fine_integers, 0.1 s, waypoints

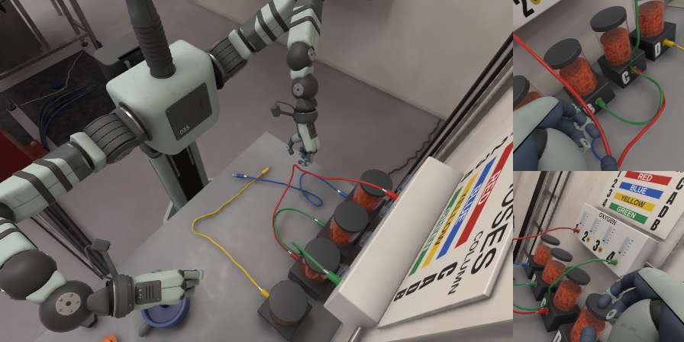R 469 -301 284, -2 52 -85, 76 56 33, 13, tips 14 21 90, 14 58 91, 5 37 62, -8 34 55. L 423 110 187, -24 -33 -91, -97 15 20, 13, tips 14 -21 90, 14 -58 91, 5 -37 62, -8 -34 55. Base. Camera 675 -316 861, -38 40 -83, 75 66 -3
46918,-30071,28365,-11648,-25570,-7078,1330,1384,2128,9020,1429,5785,9134,532,3651,6235,-810,3369,5510,42338,11041,18694,18151,-20369,1182,1346,1390,-2112,9042,1416,-5779,9133,548,-3657,6229,-830,-3356,5546,0,0,0

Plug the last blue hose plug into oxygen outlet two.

46946,-30095,28353,-11737,-25521,-7089,1392,1386,2121,9021,1355,5793,9136,534,3656,6194,-812,3364,5498,39331,10297,16239,14925,-23145,1750,1430,1368,-2017,8995,1387,-5855,9150,572,-3681,6082,-832,-3346,5498,61,-23,-2
